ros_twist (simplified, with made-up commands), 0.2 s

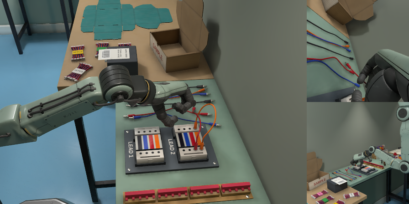R 559 97 54, 45 -13 -89, 67 70 23, 7, tips 23 38 129, 24 75 131, 8 52 89, -13 48 80. Base. Camera 416 -525 633, 8 77 -64, 100 -9 1

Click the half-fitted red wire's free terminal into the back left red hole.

twist: {linear: {x: 0.011, y: 0.069, z: -0.008}, angular: {x: 0.42, y: 0.31, z: -0.47}}
gripper: {position: 0.007}
thumb: {thumb_x: 0.000, thumb_y: 0.000, thumb_z: 0.000}
index: {index_x: 0.000, index_y: 0.000, index_z: 0.000}
middle: {middle_x: 0.000, middle_y: 0.000, middle_z: 0.000}
ring: {ring_x: 0.000, ring_y: 0.000, ring_z: 0.000}
cmd_vel: {linear: {x: 0.000, y: 0.000}, angular: {z: 0.00}}
